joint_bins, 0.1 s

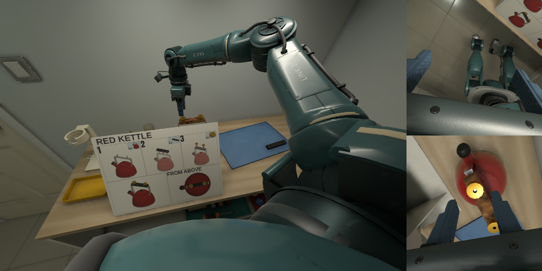R joints 113 31 -127 67 -61 76 152, 580 -263 236, 1 0 -100, 80 -59 0, 44. L joints -24 138 61 98 137 -103 49, 357 215 499, 0 0 -100, 0 -100 0, 110. Torso joints 432. Base. Head -34 43. Camera 98 -47 565, 60 -41 -68, -57 -82 0

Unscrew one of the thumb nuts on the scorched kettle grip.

127 127 127 127 128 127 136 103 128 128 128 128 128 128 128 255 128 128 128 128 128 128
